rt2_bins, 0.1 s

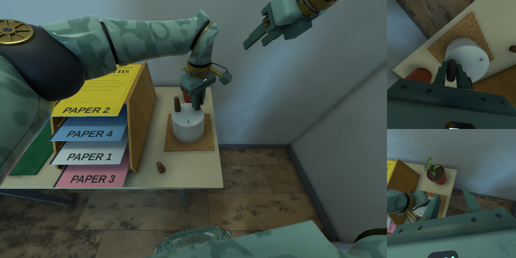R 575 -254 318, 62 18 -76, 26 -97 -2, 55. L 560 -89 136, 3 0 -100, -53 85 -1, 22. Base. Head -10 53. Camera 207 -13 455, 60 -10 -80, -17 -99 0

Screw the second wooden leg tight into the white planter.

0 128 128 128 128 128 128 128 128 128 128 130 128 92 180 128 128 128 128 128
